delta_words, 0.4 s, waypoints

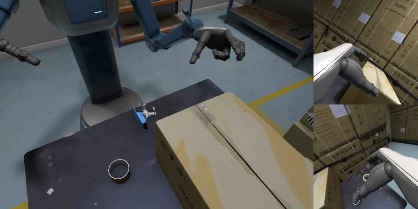R -390 313 388, 73 59 -35, -40 -4 -91, 136, tips 21 -15 175, 30 148 177, 6 149 178, -18 150 173, -40 147 146. L 210 414 613, -23 17 -96, -90 34 27, 136, tips 21 16 175, 34 -148 177, 9 -149 178, -14 -57 96, -31 -55 87. Camera 1521, -1 74 67, 100 1 0

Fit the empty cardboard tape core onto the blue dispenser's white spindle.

R tipaway 0 L left 59 down 10 near 12 tipaway 5 cw 1 close 18t500486501i500511500m500515500r500500499l501500497
